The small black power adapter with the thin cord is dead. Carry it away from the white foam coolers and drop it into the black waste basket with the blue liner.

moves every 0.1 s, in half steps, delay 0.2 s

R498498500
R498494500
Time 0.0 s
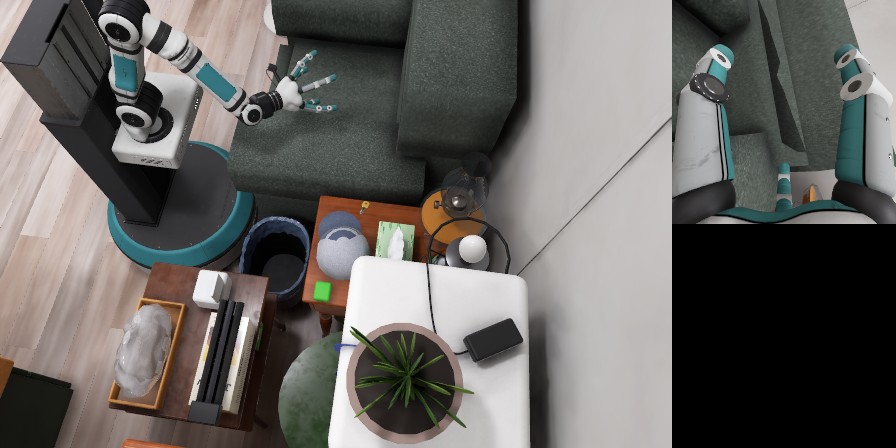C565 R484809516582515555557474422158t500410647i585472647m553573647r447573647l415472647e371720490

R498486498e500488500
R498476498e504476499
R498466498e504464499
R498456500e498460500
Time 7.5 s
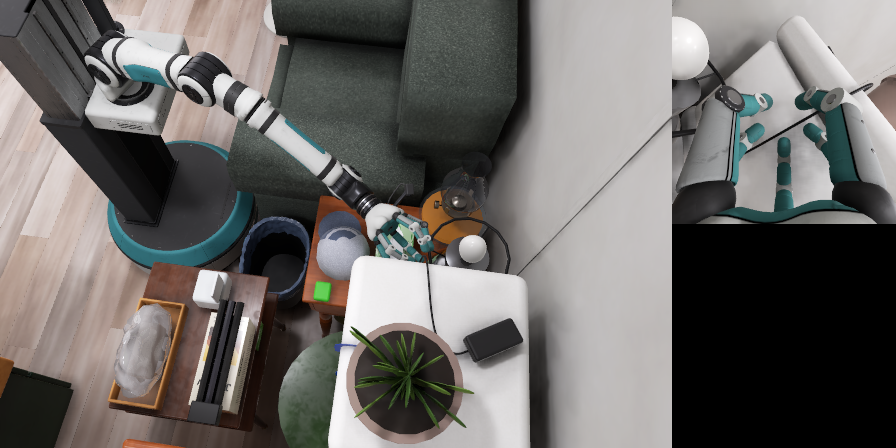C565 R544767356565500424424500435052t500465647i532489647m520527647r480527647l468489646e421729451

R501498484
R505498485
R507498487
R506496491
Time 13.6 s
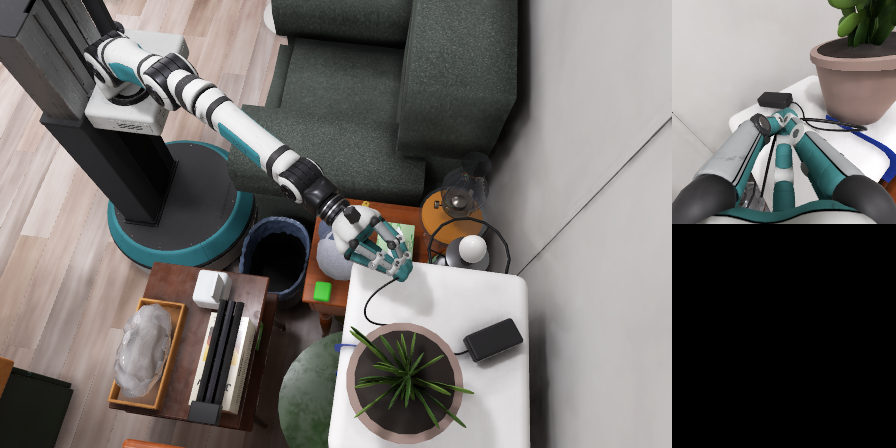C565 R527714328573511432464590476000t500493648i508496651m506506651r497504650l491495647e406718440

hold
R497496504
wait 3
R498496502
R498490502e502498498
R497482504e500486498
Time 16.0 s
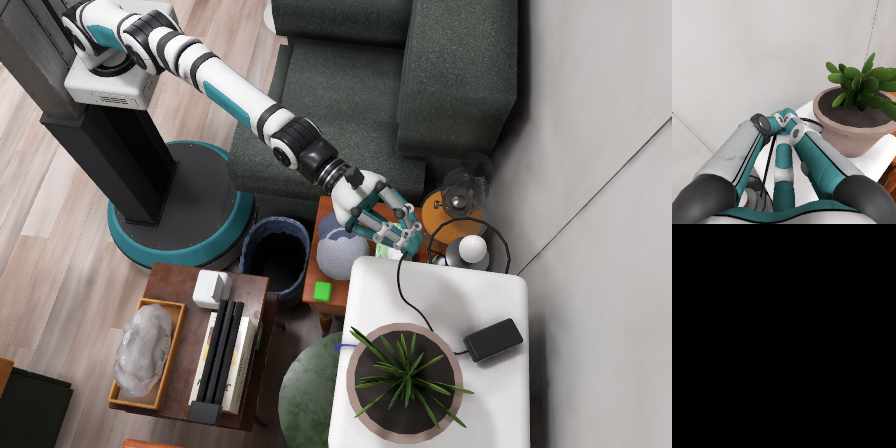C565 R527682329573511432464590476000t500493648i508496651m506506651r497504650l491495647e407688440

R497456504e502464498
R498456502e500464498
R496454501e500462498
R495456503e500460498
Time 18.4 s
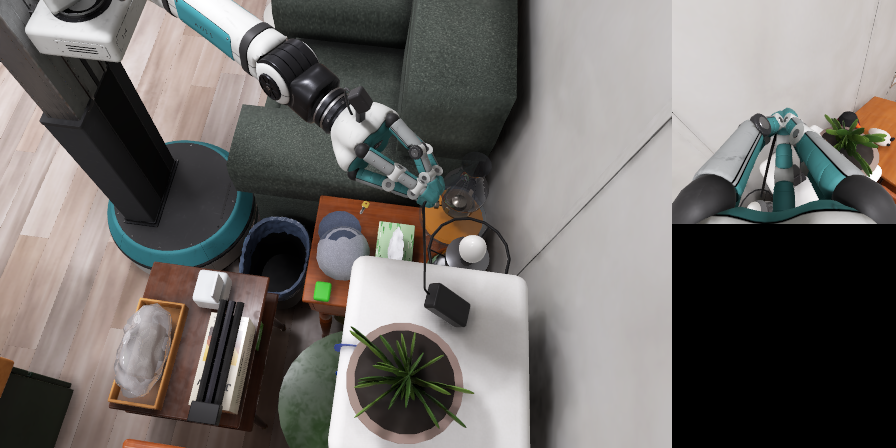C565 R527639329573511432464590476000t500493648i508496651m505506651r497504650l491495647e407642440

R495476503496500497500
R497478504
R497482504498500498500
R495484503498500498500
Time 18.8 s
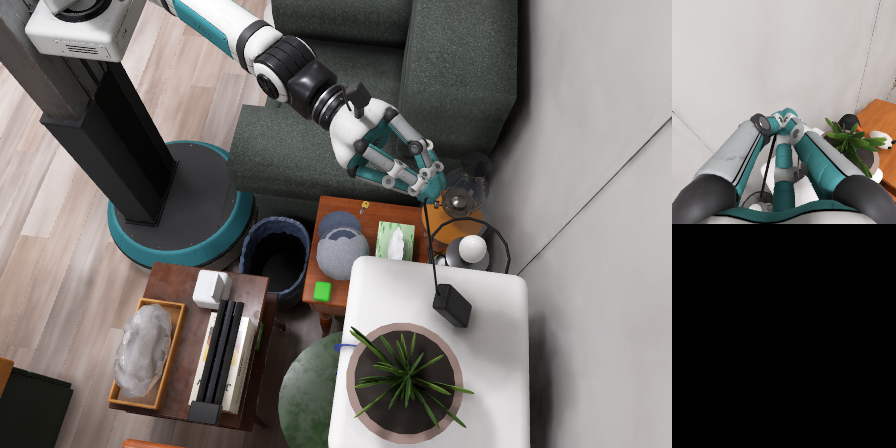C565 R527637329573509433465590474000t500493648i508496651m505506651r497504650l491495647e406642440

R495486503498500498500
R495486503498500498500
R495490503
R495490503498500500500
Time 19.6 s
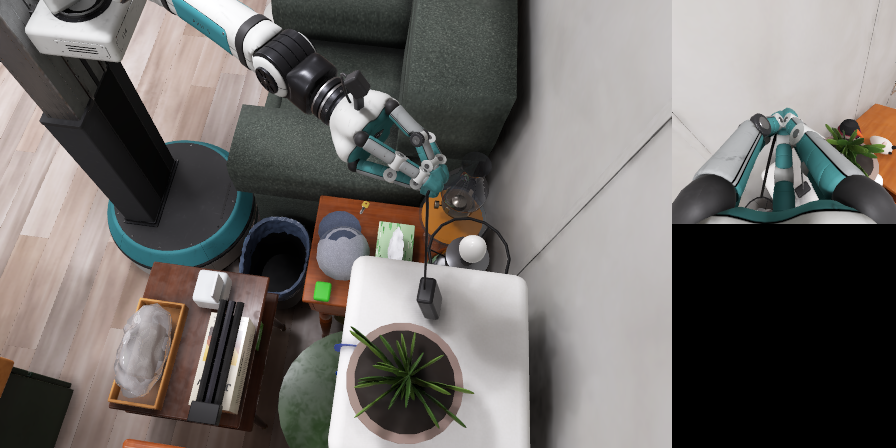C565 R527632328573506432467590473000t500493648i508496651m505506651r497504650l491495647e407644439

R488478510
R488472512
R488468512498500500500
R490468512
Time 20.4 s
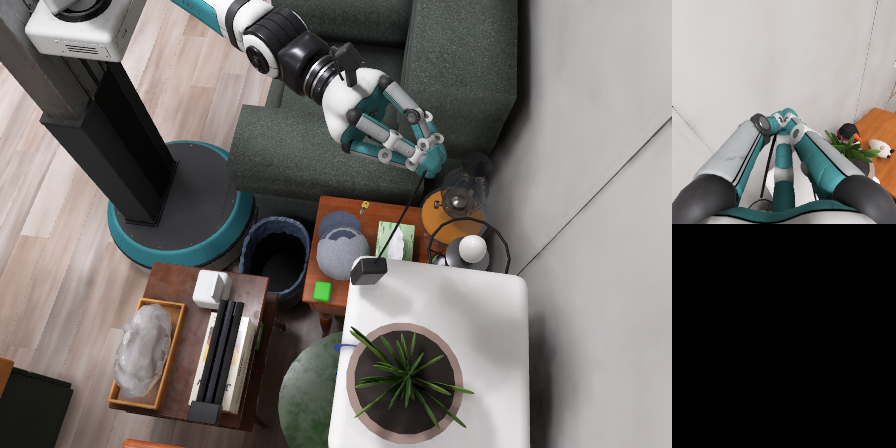C565 R525624331573504432469591471000t500493648i508496651m505506651r497504650l491495647e404638442

hold
R495496503
hold
hold
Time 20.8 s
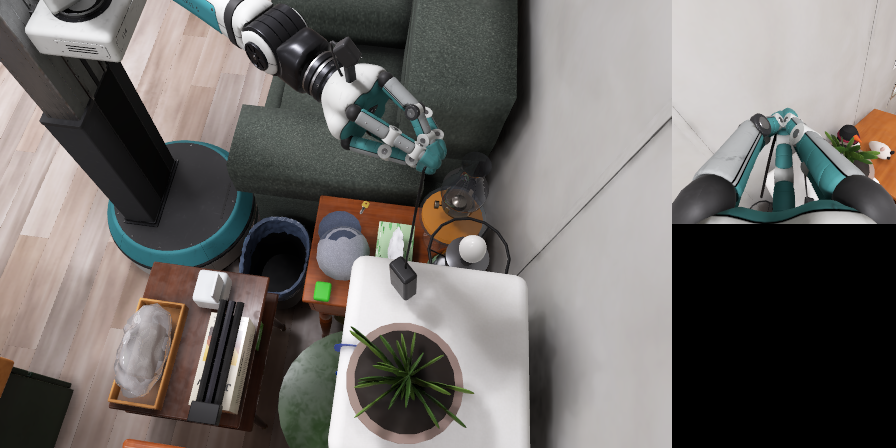C565 R525623331573504432469590471000t500493648i508496651m505506651r497504650l491495647e404637442

hold
hold
hold
hold
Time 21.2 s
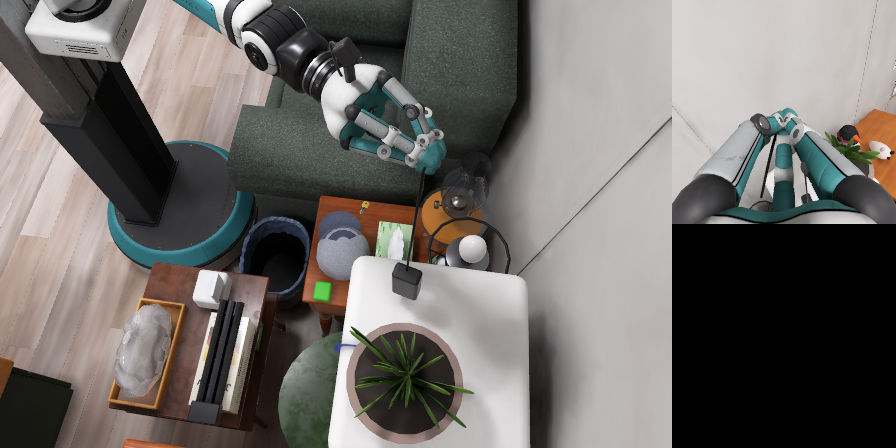C565 R525623331573503432469590471000t500493648i508496651m505506651r497504650l491495647e404637442

hold
hold
hold
hold
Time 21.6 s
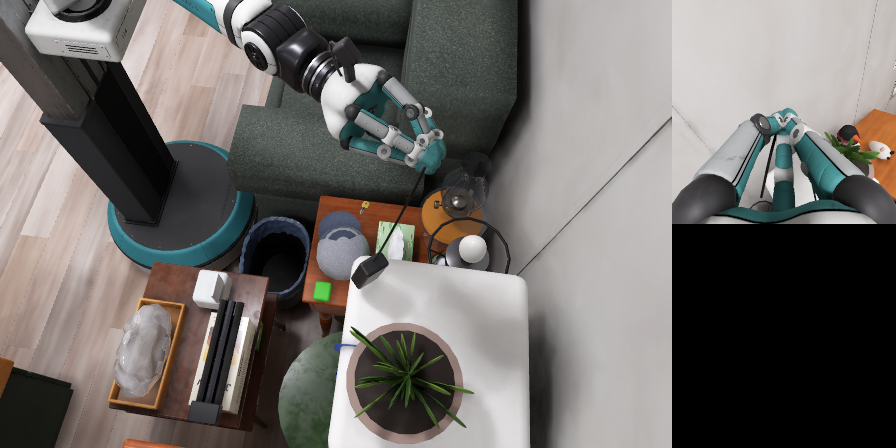C565 R525623331573503432469590471000t500493648i508496651m505506651r497504650l491495647e404637442

hold
hold
hold
hold
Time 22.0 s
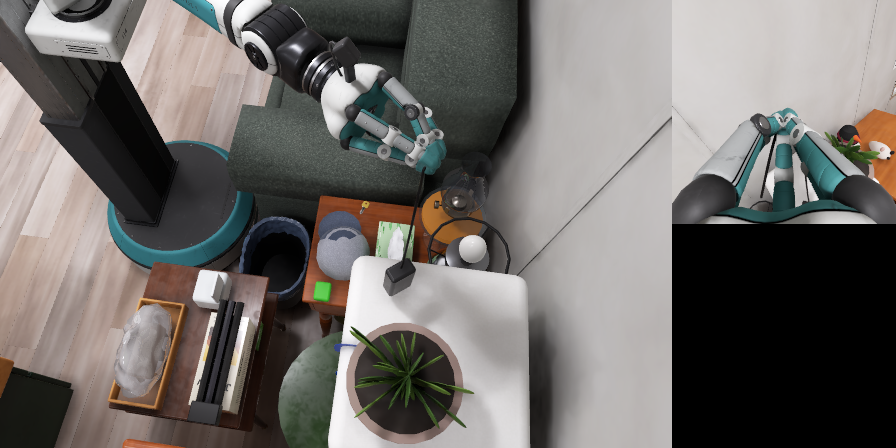C565 R525623331573503432469590471000t500493648i508496651m505506651r497504650l491495647e404637442

hold
hold
hold
hold
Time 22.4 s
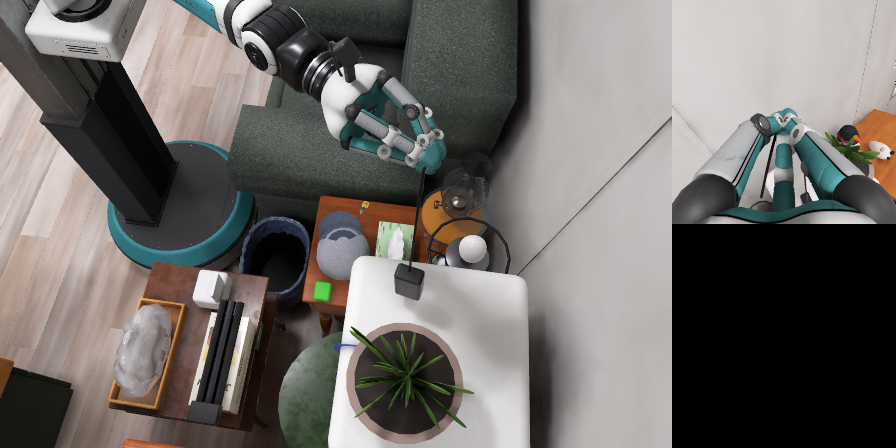C565 R525623331573503432469590471000t500493648i508496651m505506651r497504650l491495647e404637442

hold
hold
hold
hold
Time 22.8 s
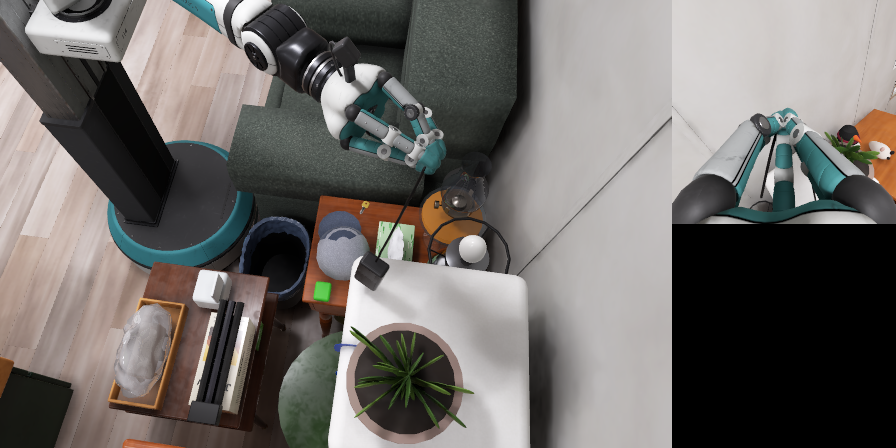C565 R525623331573503432469590471000t500493648i508496651m505506651r497504650l491495647e404637442

hold
hold
hold
hold
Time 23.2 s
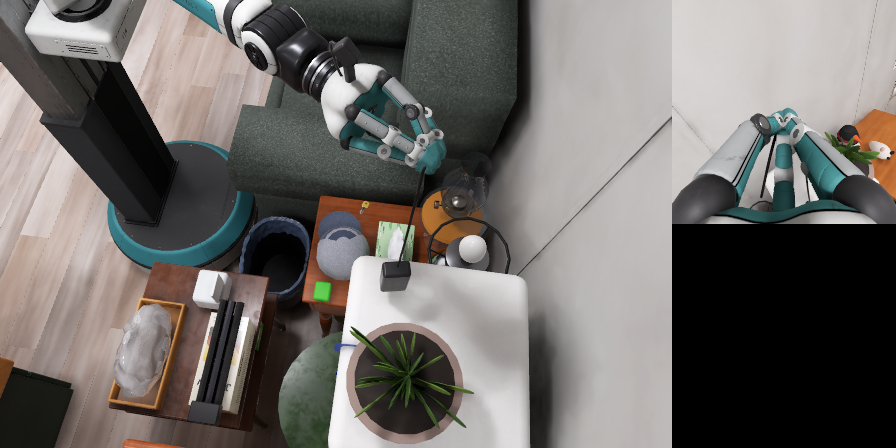C565 R525623331573503432469590471000t500493648i508496651m505506651r497504650l491495647e404637442

hold
hold
hold
hold
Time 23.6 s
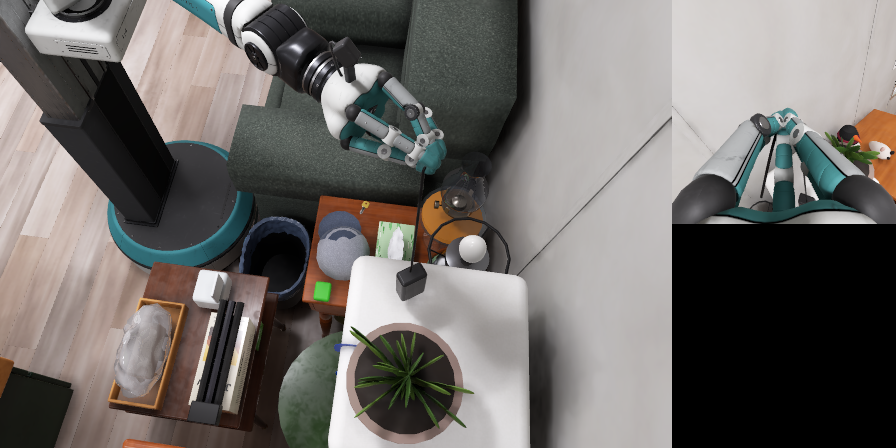C565 R525623331573503432469590471000t500493648i508496651m505506651r497504650l491495647e404637442

hold
hold
hold
hold
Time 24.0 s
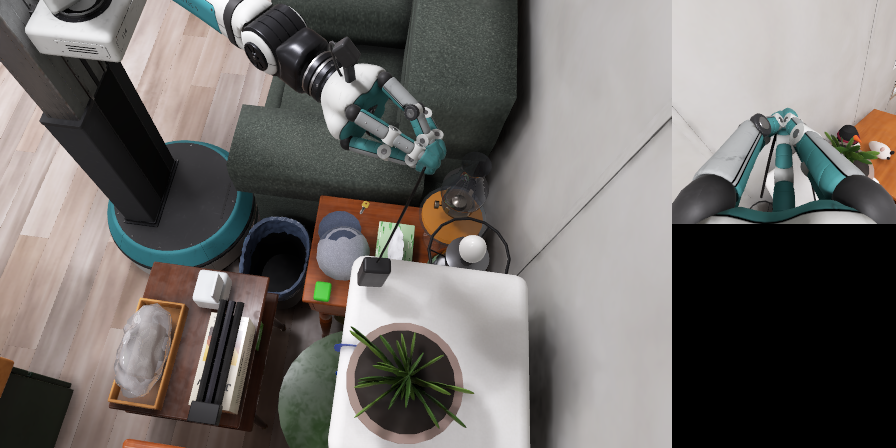C565 R525623331573503432469590471000t500493648i508496651m505506651r497504650l491495647e404637442

hold
hold
hold
hold
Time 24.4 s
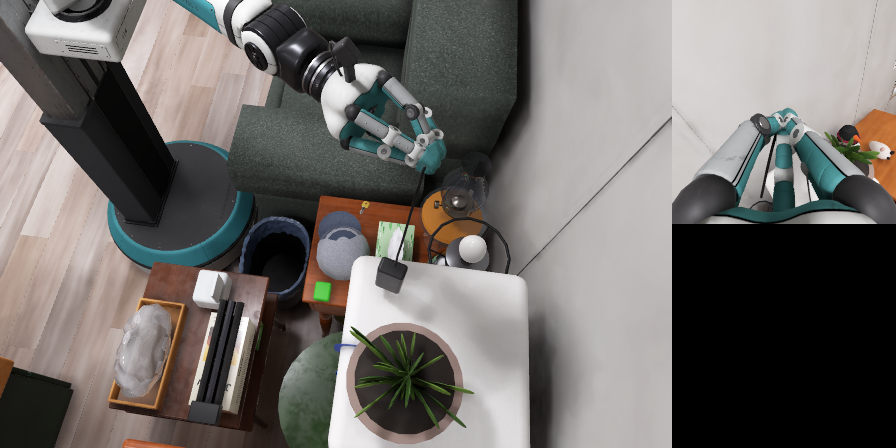C565 R525623331573503432469590471000t500493648i508496651m505506651r497504650l491495647e404637442

hold
hold
hold
hold
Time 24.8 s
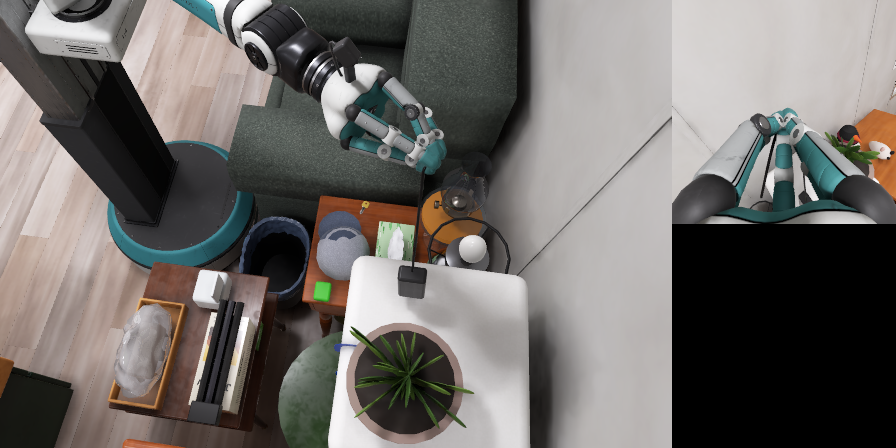C565 R525623331573503432469590471000t500493648i508496651m505506651r497504650l491495647e404637442

hold
hold
hold
hold
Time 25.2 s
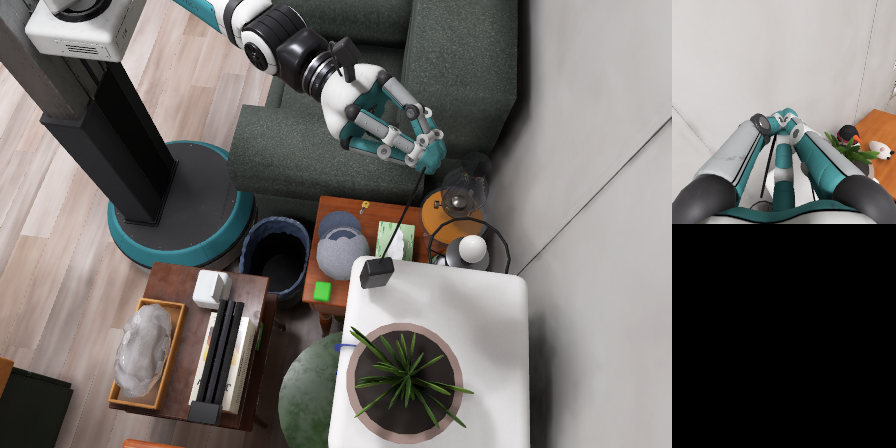C565 R525623331573503432469590471000t500493648i508496651m505506651r497504650l491495647e404637442

hold
hold
hold
hold
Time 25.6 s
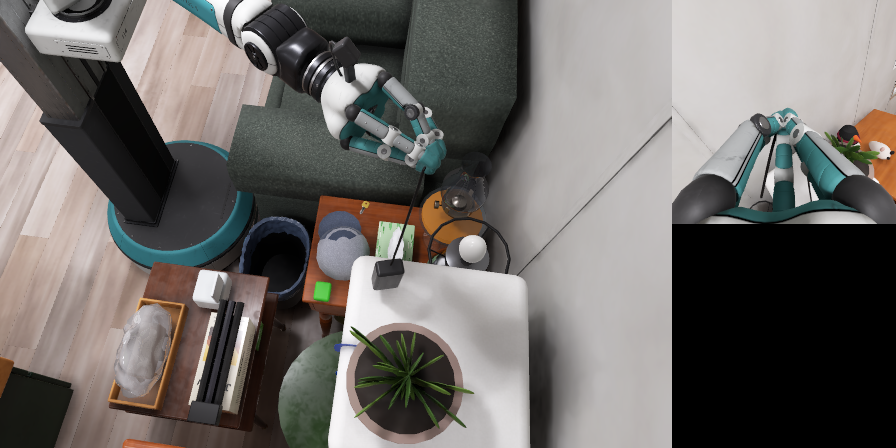C565 R525623331573503432469590471000t500493648i508496651m505506651r497504650l491495647e404637442

hold
hold
hold
hold
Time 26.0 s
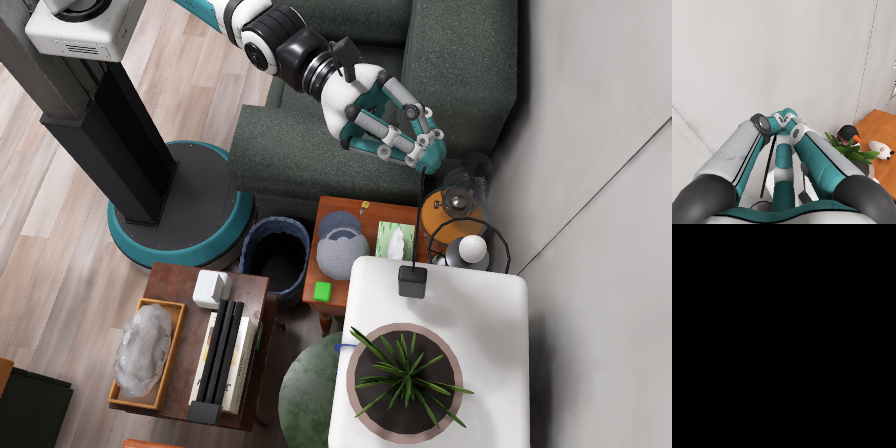C565 R525623331573503432469590471000t500493648i508496651m505506651r497504650l491495647e404637442

hold
hold
hold
hold
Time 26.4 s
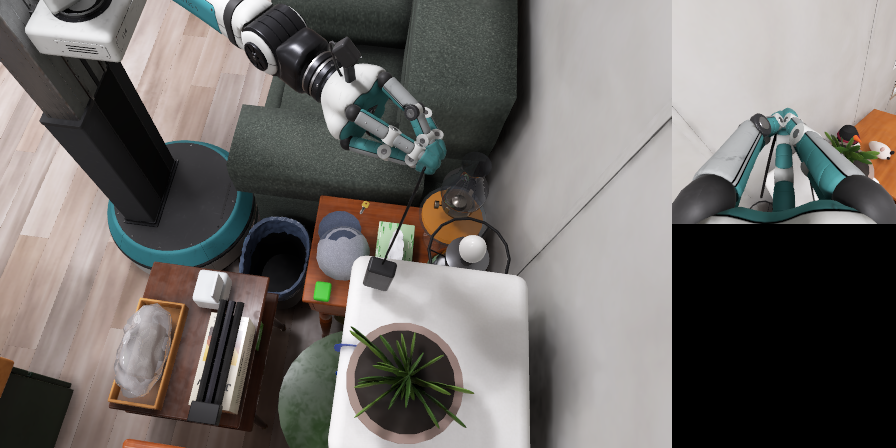C565 R525623331573503432469590471000t500493648i508496651m505506651r497504650l491495647e404637442

hold
hold
hold
hold
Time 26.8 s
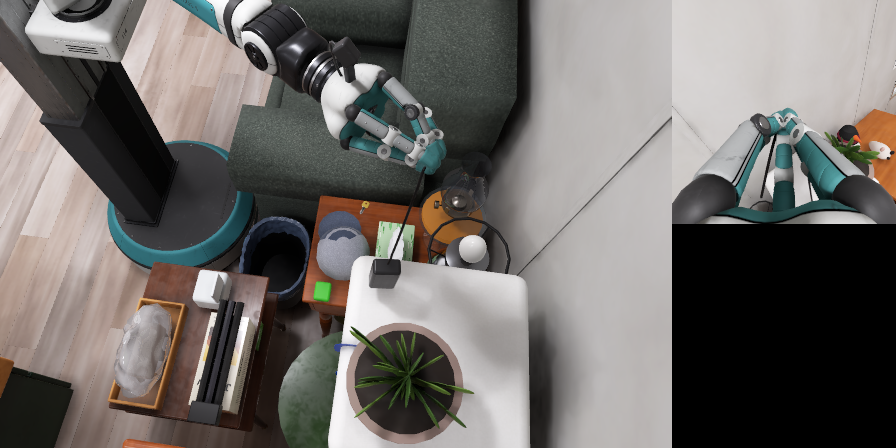C565 R525623331573503432469590471000t500493648i508496651m505506651r497504650l491495647e404637442

hold
hold
hold
R495496505
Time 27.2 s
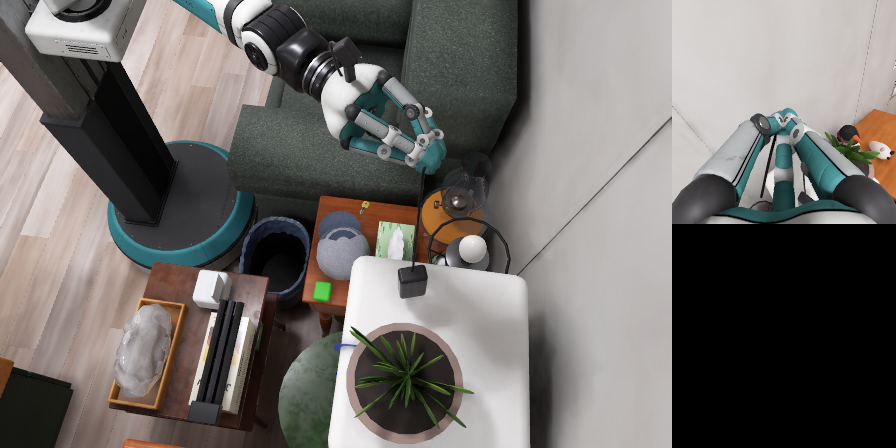C565 R525623331573503432469590471000t500493648i508496651m505506651r497504650l491495647e404637442

R492496509502498502500
R487494514503498505500
R482494519505500505500
R477496524507500507500
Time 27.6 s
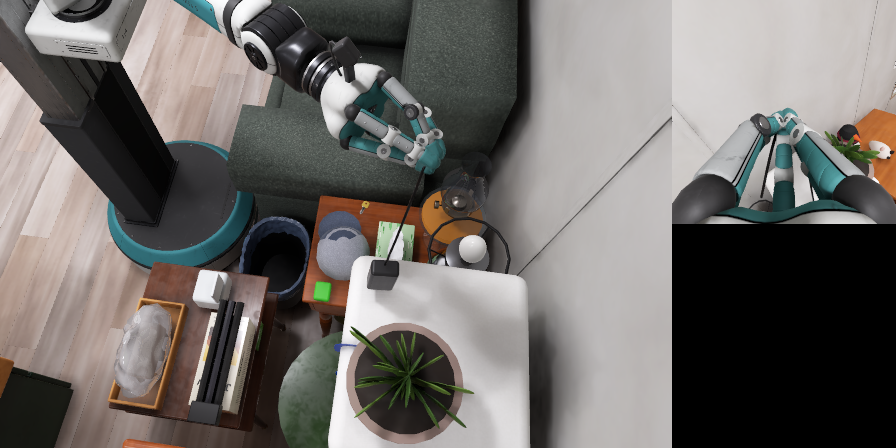C565 R524623331574504433468590471000t500493648i508496651m505506651r497504650l491495647e404636442

R474494530510500510500
R469494535512500512500
R464494540513498515500
R459494545513498515500
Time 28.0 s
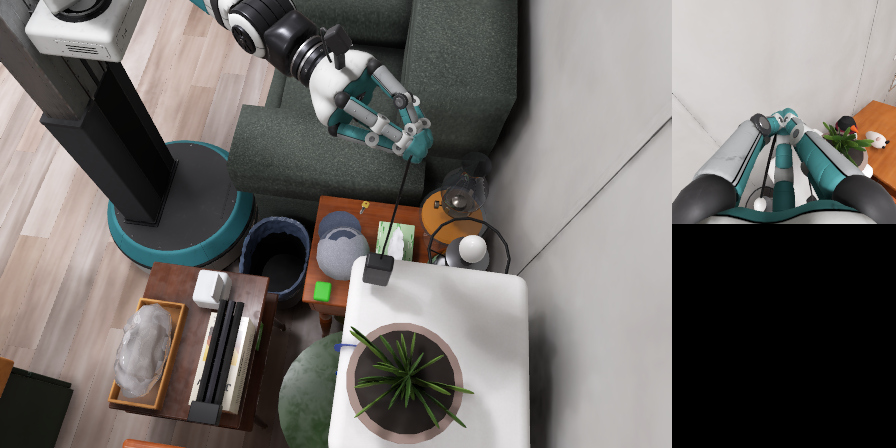C565 R520623336573512433464590476000t500493648i508496651m505506651r497504650l491495647e400628446

R456492549515500517500
R453494554515500517500
R448494559515498517500
R443494562515498517500
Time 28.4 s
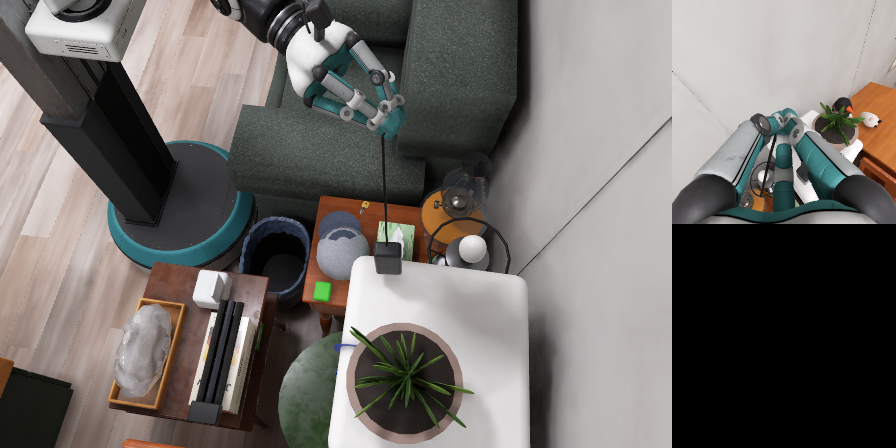C565 R513623345572527436454588485000t500493648i508496651m506506651r497504650l491495647e392617453

R441494564515500517500
R441498566517500518500
R441502566517498519500
R441510564515498519500
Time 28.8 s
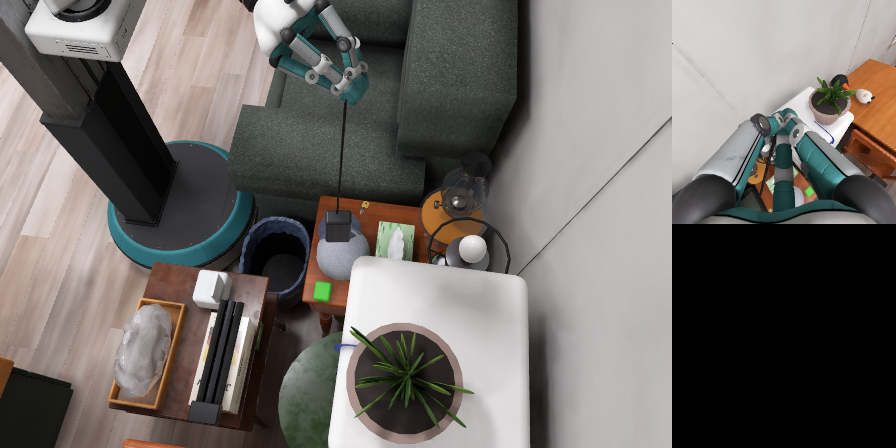C565 R501623358568542440444583494000t500493648i508496651m506506651r497504650l491495647e382607463

R443520564515498517500
R443530564515498517500
R443538564515498519500
R441548564517498519500
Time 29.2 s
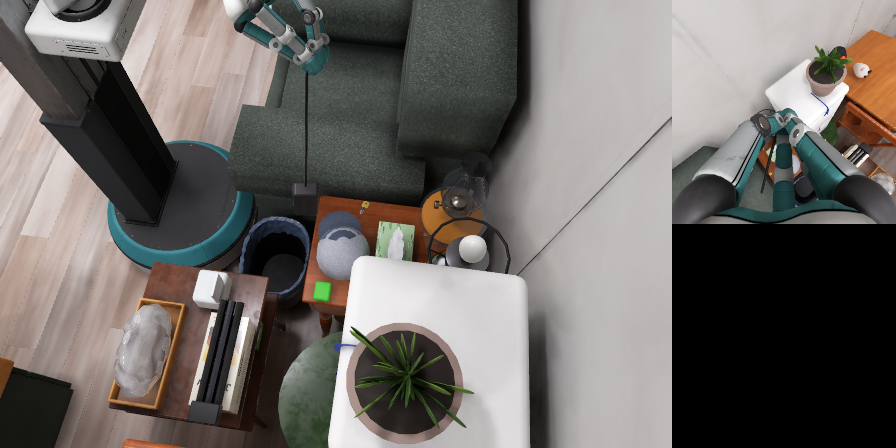C565 R489626372562557446434575502000t500493648i508496651m506506651r497504650l491495647e373600472

R441558562517498518500
R441564562515498517500
R441566564515498519500
R441568564515496517500
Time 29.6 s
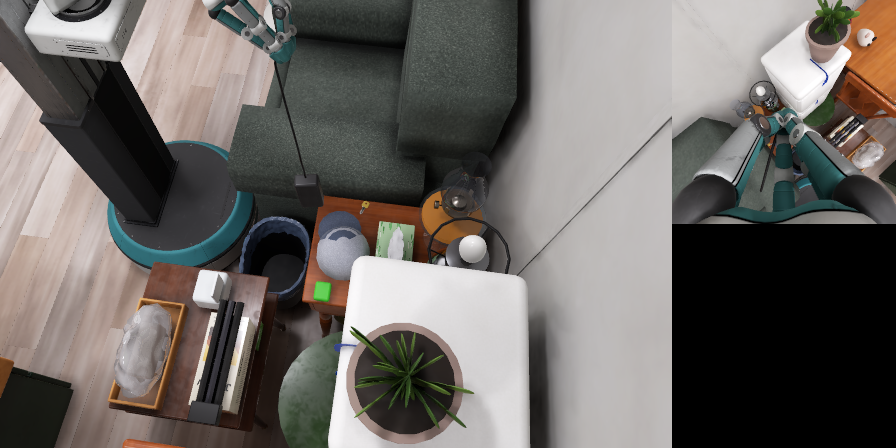C565 R477637386555570454425565509000t500493648i508496651m506506651r497504650l491495647e364597480

R441568564513496515500
R441568562511498514500
R444568560510498512500
R446568557508496510500
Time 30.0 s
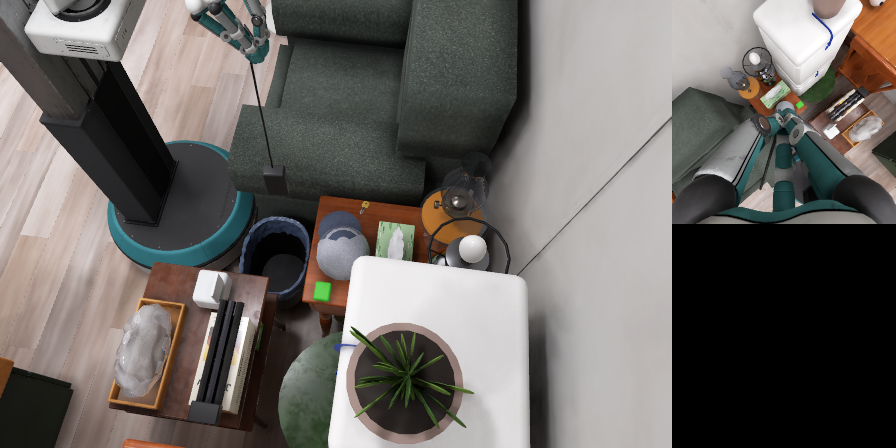C565 R464653400547580463417555514000t500493648i508496651m506506651r497504650l491495647e356595487

R451568554506496509500l534514470
R454570548
R460570541502498502500
R465570536
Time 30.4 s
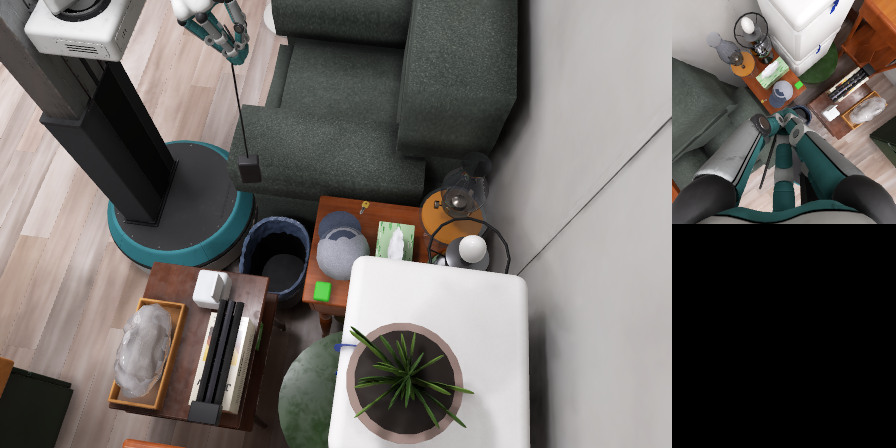C565 R453668413541586469413547515000t500493648i508496651m506506651r497504650l491495647e348594494

R469568533502498500500
R474570528
R478570520500498502500
R483570515500498502500
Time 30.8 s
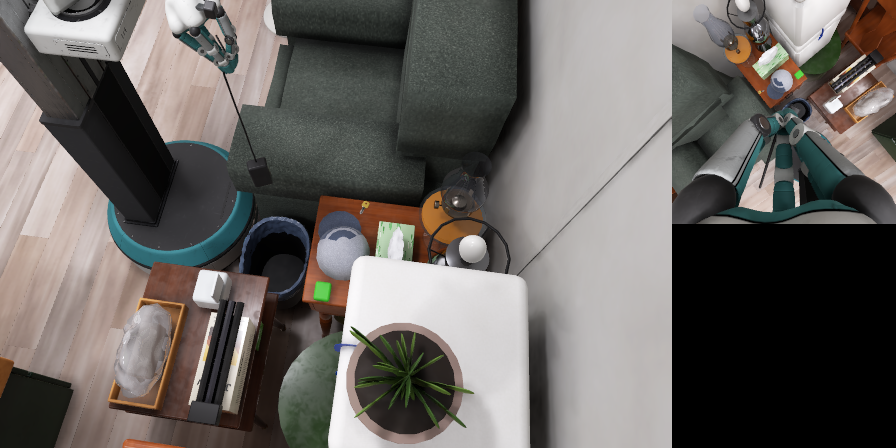C565 R445684422541586470413547514000t500493648i508496651m506506651r497504650l491495647e343595497

R488570512
R493570507
R496568501
R498566500
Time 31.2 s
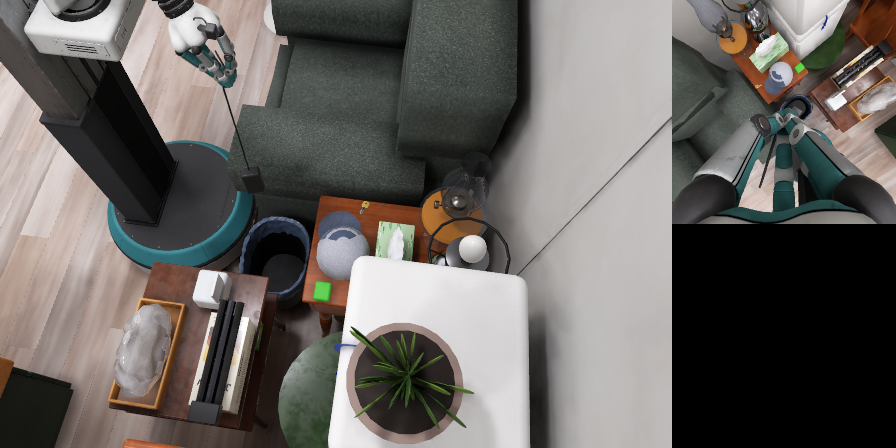C565 R442700426541586471412546513000t500493648i508496651m506506651r497504650l491495647e345594496

R498562500
R498554500
R498546500
R498536500
